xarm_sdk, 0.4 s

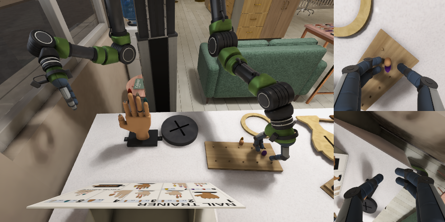R 353 -450 173, 19 7 -98, -92 -33 -21, 25, tips 0 -22 146, 12 21 147, -12 21 147. L 694 239 40, 0 0 -100, 97 26 0, 33, tips 0 26 145, 12 -24 146, -12 -25 147. Camera 920 -194 584, -70 16 -69, 26 97 -3
right.set_servo_cartesian([353.0, -449.6, 172.8, -168.1, -0.1, -70.5])
right.set_gripper_position(172)
right.move_thumb(0.0, -21.9, 145.7)
right.move_index(11.5, 20.7, 146.5)
right.move_middle(-11.5, 20.7, 146.5)
left.set_servo_cartesian([693.5, 238.9, 40.3, -179.9, -0.1, 105.0])
left.set_gripper_position(225)
left.move_thumb(0.0, 26.0, 145.4)
left.move_index(11.5, -24.4, 146.3)
left.move_middle(-11.5, -24.7, 146.5)

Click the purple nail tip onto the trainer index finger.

right.set_servo_cartesian([353.0, -449.8, 172.8, -168.1, -0.1, -70.5])
right.set_gripper_position(173)
right.move_thumb(0.0, -21.7, 145.9)
right.move_index(11.5, 20.6, 146.7)
right.move_middle(-11.5, 20.6, 146.7)
left.set_servo_cartesian([693.5, 240.5, 83.3, -177.9, 1.3, 114.3])
left.move_thumb(0.0, 26.2, 145.1)
left.move_middle(-11.5, -25.0, 146.5)
